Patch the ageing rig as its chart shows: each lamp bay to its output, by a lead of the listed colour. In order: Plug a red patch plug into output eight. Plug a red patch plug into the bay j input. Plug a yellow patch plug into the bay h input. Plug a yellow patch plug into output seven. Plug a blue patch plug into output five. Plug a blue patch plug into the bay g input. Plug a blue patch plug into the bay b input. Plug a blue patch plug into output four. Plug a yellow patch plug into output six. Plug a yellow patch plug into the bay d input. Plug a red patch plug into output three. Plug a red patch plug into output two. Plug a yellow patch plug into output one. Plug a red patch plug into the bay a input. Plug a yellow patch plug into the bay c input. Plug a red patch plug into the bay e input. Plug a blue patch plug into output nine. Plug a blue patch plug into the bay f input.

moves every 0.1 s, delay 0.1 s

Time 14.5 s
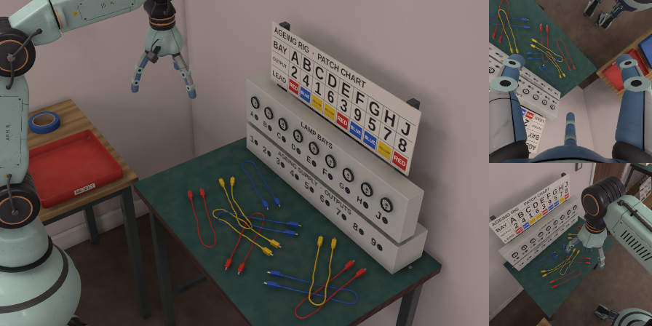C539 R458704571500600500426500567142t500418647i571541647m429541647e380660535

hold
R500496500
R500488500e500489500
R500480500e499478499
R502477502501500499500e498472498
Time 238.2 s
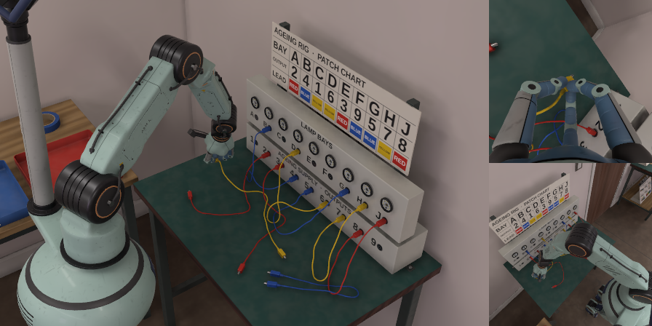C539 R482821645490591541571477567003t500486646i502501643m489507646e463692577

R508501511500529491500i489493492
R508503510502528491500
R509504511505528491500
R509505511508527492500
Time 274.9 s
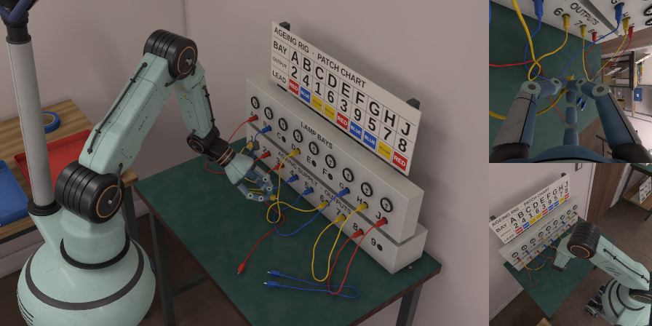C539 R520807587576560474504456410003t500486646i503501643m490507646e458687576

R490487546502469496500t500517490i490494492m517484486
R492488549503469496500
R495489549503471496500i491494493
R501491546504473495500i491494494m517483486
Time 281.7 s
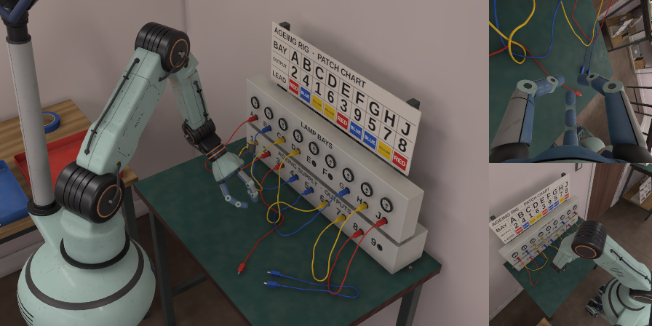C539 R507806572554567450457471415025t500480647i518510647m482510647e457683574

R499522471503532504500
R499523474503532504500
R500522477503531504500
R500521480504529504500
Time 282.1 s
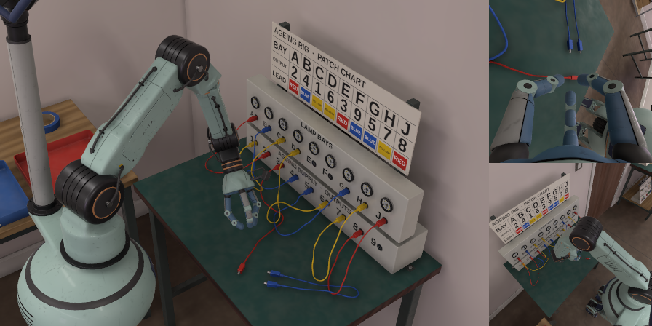C539 R505815559521572434423470443025t500480647i518510647m482510647e468691571

R500520483504526503500
R499521485503521502500
R499520486502515502500
R500512492502508501500
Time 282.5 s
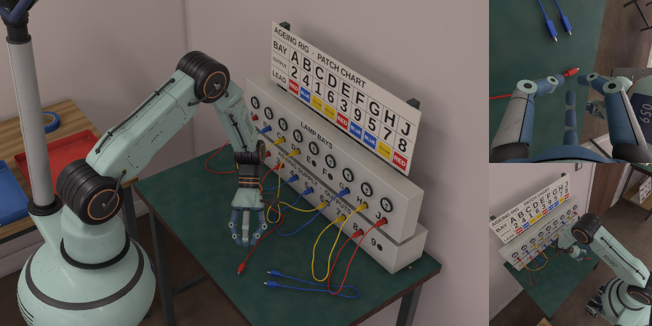C539 R504825551492576435409468475025t500480647i518510647m482510647e479699566

R500503497501502500500
hold
hold
R496510492500500500500
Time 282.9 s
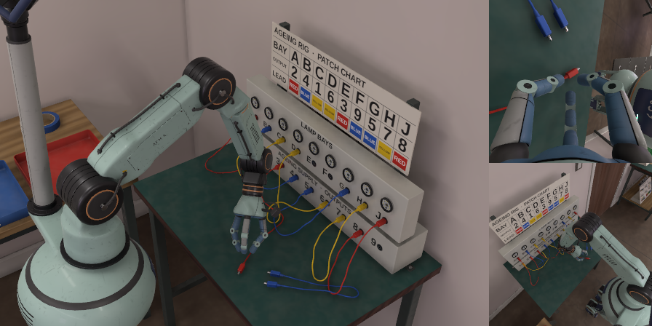C539 R503828549486577437407468481025t500480647i518510647m482510647e482701565

R493520483500501500500
R493520481
R496514485
R497510490
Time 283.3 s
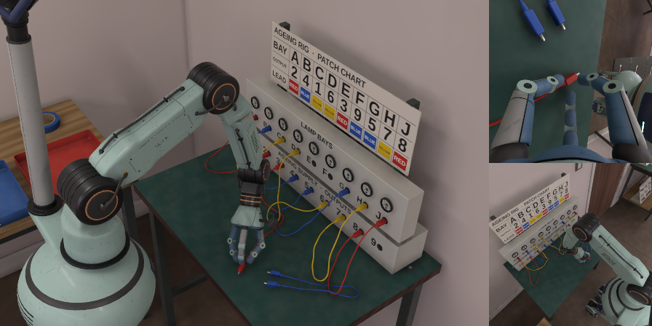C539 R501834543486576437407468482025t500480647i518510647m482510647e485705564

R499508495
R499508497t500498501
R498508497t500502501i496497500m503496500
hold
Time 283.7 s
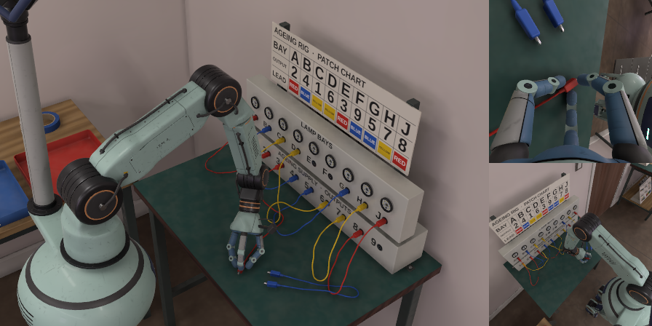C539 R501836541487577437407469481023t500483645i518510647m484512646e486706563

Ri496497500m502495500
Rt500501502i495498500m502495500
Rt500495502i495498500m498498500
Rt500495502i495498500
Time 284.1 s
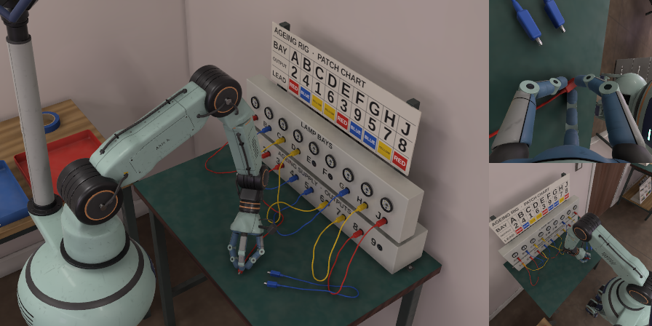C539 R501837541487577437407469481014t500486645i513507647m488510646e486706563

Ri498498500
Rt500500501i495498498m503496499
Rt500503500i492496496m507494497
hold
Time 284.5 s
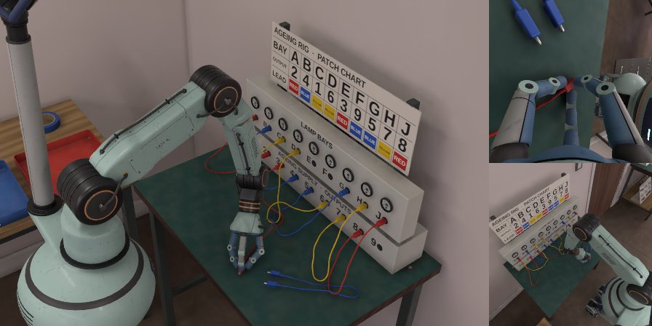C539 R501837541487577437407469481013t500485645i512506647m487509646e486706563

hold
R498503498
R498500498
R498495498
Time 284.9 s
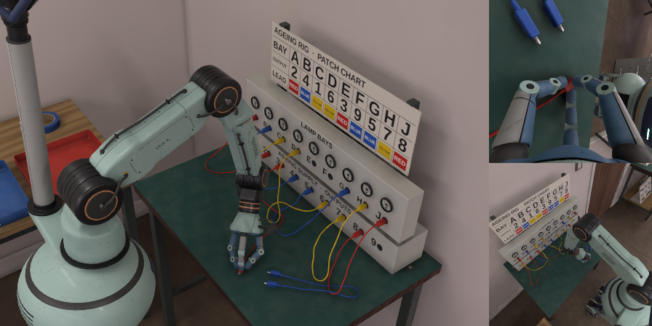C539 R501836541487576437407468481011t500485645i511505646m488508646e486706563

R499490499t500505498i494497497m507495496
R500485500t500507497m508494496
R500484500t500506498i501500501m506495497
R500489500m506494497
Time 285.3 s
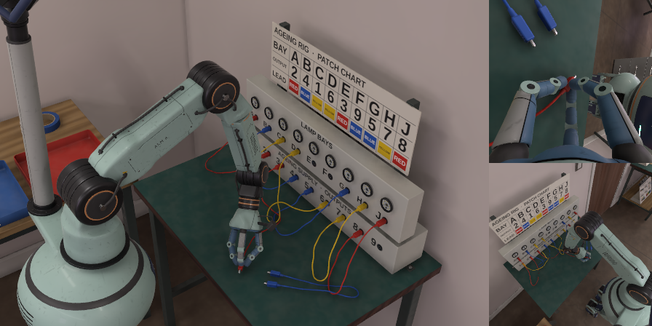C539 R501832540486577437407468481007t500485645i506503644m490508646e484702562

Rm505493496
Rt500505497
hold
R500498500t500507496i498499498m506491495
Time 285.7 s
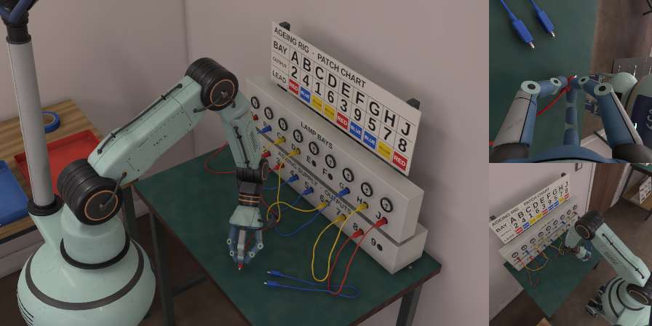C539 R500830540486577437407468482007t500486646i507503645m490508646e484700561

R500490500499497500500t500511495i493496496m511488493
R499481500498493500500i492496495m512488491
R499481502497486500500t500511494i494497496m512487491
R500486505496479499500i496498498
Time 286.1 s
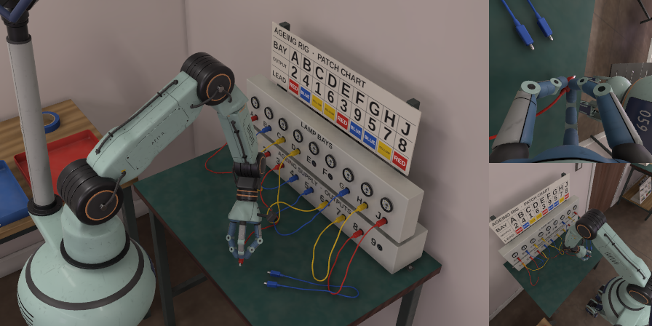C539 R501824540491576435409468475005t500486645i505502644m490508646e481696561

R502487508495474499500t499511494
R503486510494471499500t499511494i497498499m512486491
R505485513495469499500t499511494
R507486516496468499500t499512494i498499499m512486490
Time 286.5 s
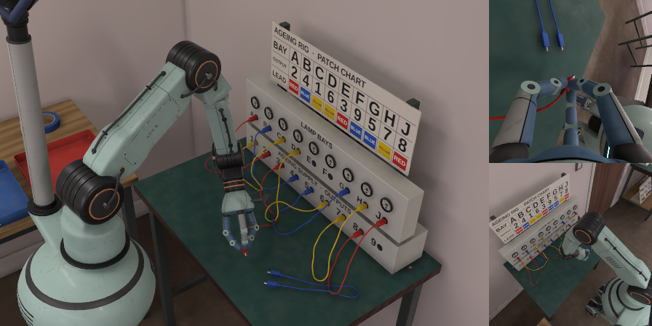C539 R503818544519571432425465443005t500486645i504502644m490507646e473691567

R508486518496469499500t499512494
R509487520496469498500t499512494i499499500m512485490
R511487522497469498500t499512494
R513487524498468498500t499513493i499499499m513484489
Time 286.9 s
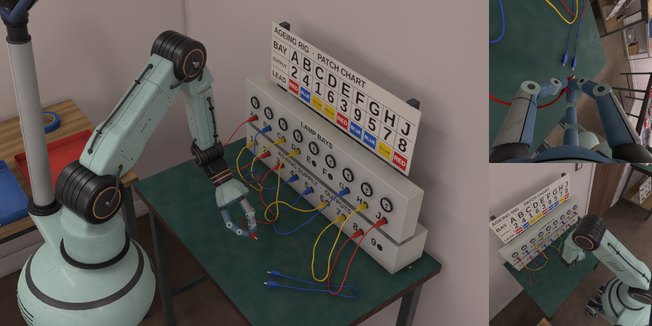C539 R508812553550566445459462417005t500486645i505502644m490507646e465686570

R516486526499468498500t499515492i496498498m515483487
R518486528500468498500t499516490i494496496m517482485
R520487531501468498500t499517490m518481484
R522487533502468497500t499517490
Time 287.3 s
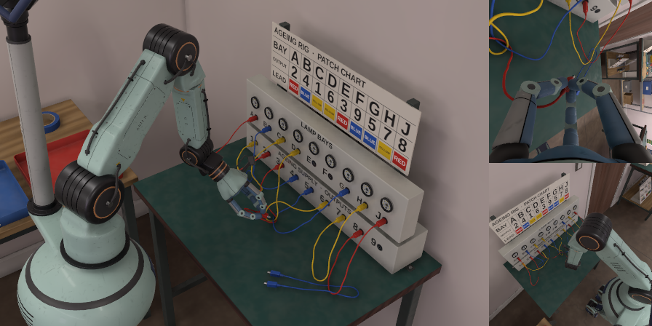C539 R516806566572564474501462408004t500487645i504502644m490507646e461680568

R525488535502468497500t499516491i495497497m517481484
R527488536502468496500t499516491i496497497
R528489535503469495500t499516491i496497498
R530490535503468495500t499516491i497498498m517481485
